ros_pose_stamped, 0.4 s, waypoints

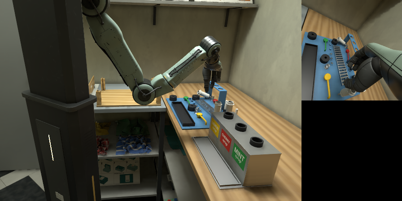R 489 -371 207, 8 -2 -100, 100 2 8, 36, tips 19 28 149, 30 84 150, 8 84 150, -13 48 80. Base. Camera -560 -613 533, 81 45 -37, 49 -87 3
pose: {position: {x: 0.4890, y: -0.3712, z: 0.2074}, orientation: {x: 0.701, y: 0.712, z: 0.021, w: 0.035}}
gripper: {position: 0.0364}
thumb: {thumb_x: 0.0195, thumb_y: 0.0283, thumb_z: 0.1487}
index: {index_x: 0.0305, index_y: 0.0837, index_z: 0.1498}
middle: {middle_x: 0.0081, middle_y: 0.0839, middle_z: 0.1495}
ring: {ring_x: -0.0133, ring_y: 0.0482, ring_z: 0.0800}
base: {forward: 0.0000, left: 0.0000, turn_left: 0.000}

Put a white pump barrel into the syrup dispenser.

pose: {position: {x: 0.4798, y: -0.4341, z: 0.1998}, orientation: {x: 0.701, y: 0.713, z: 0.017, w: 0.016}}
thumb: {thumb_x: 0.0198, thumb_y: 0.0284, thumb_z: 0.1482}
middle: {middle_x: 0.0081, middle_y: 0.0831, middle_z: 0.1497}
ring: {ring_x: -0.0133, ring_y: 0.0482, ring_z: 0.0803}
